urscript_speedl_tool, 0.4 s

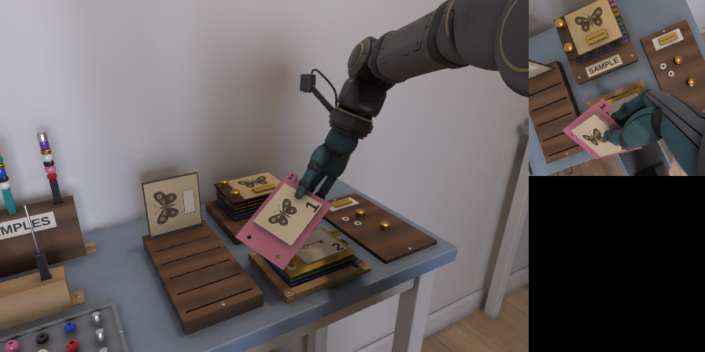R 52 273 545, -64 53 -56, 23 82 52, 3, tips 13 32 104, 18 47 105, 3 47 105. Base. Camera 399, -1 40 92, 100 2 0

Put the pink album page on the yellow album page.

speedl(in_tool([-0.044, 0.079, -0.049, 0.43, 0.42, 0.59]), a=5)
rq_move(255)
set_thumb([0.000, 0.000, 0.000])
set_index([0.000, 0.000, 0.000])
set_middle([0.000, 0.000, 0.000])
set_base([0.000, 0.000, 0.000])
